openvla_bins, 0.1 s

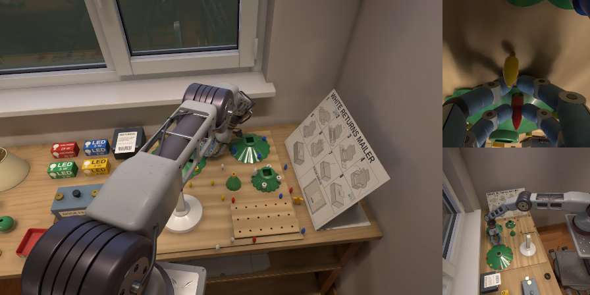R -53 16 1191, -51 68 52, 34 72 -60, 3, tips 18 -11 146, 18 8 146, -18 13 147, -18 -12 147. Base. Camera 908, -2 -69 -73

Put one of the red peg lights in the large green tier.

128 128 128 128 128 128 35 128 128 128 128 128 128 128 128 128 128 128 128 128 128 128
